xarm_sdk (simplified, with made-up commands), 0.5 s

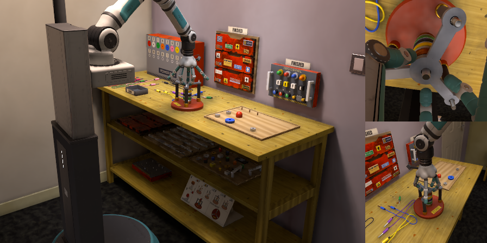R 611 149 148, 0 0 -100, -61 -80 0, 52, tips 0 -33 145, 111 -36 131, 20 28 145, -21 28 146, -109 -36 133. Base. Camera -574 -1649 704, 51 79 -35, 84 -54 1
arm.set_servo_cartesian([611.3, 149.0, 148.4, 179.7, 0.1, -37.3])
arm.set_gripper_position(280)
arm.move_thumb(0.0, -33.1, 145.2)
arm.move_index(110.7, -36.0, 131.2)
arm.move_middle(19.8, 27.5, 145.4)
arm.move_ring(-20.8, 28.1, 145.8)
arm.move_little(-108.7, -35.7, 132.9)
base.move(0.0, 0.0, 0.0)

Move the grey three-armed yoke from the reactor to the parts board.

arm.set_servo_cartesian([611.5, 148.5, 142.3, 179.8, 0.0, -37.3])
arm.set_gripper_position(291)
arm.move_thumb(0.0, -34.7, 146.3)
arm.move_index(112.6, -36.5, 129.3)
arm.move_middle(20.3, 28.0, 146.3)
arm.move_ring(-20.3, 27.7, 146.6)
arm.move_little(-113.3, -36.9, 128.4)
base.move(0.0, 0.1, 0.0)
